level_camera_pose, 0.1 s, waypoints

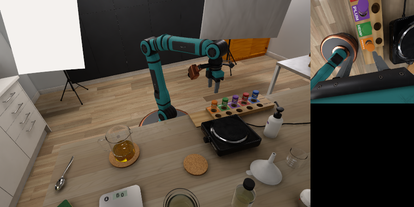R 274 532 828, 0 100 0, 23 0 -97, 60. Base. Camera 1603, -7 59 81, 99 12 0
R569633457500600500523500403060 B500500500

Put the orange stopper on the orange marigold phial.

R568630461500600500523500403060
